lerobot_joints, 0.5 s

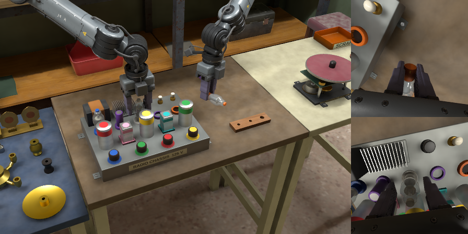R joints -15 27 -40 100 -28 -69 72, 201 -138 105, 0 0 -100, 0 100 0, 54. L joints -8 32 -57 96 -14 -55 99, 191 113 79, 10 -11 -99, -38 91 -14, 22. Torso joints 725. Base. Camera 1132 -442 880, -70 32 -64, 41 91 2
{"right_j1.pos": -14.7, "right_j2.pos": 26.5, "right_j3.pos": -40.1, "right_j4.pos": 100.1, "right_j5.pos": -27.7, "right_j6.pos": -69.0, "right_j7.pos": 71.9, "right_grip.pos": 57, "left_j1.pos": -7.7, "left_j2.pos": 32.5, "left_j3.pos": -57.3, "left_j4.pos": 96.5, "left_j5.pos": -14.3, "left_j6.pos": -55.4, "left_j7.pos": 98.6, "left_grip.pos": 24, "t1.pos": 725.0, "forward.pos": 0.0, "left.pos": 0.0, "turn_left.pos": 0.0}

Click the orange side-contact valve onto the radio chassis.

{"right_j1.pos": -18.5, "right_j2.pos": 24.6, "right_j3.pos": -34.0, "right_j4.pos": 106.1, "right_j5.pos": -33.3, "right_j6.pos": -74.1, "right_j7.pos": 72.1, "right_grip.pos": 57, "left_j1.pos": -4.4, "left_j2.pos": 44.1, "left_j3.pos": -71.2, "left_j4.pos": 100.7, "left_j5.pos": 6.7, "left_j6.pos": -26.3, "left_j7.pos": 68.5, "left_grip.pos": 1, "t1.pos": 724.8, "forward.pos": 0.1, "left.pos": 0.1, "turn_left.pos": 0.0}
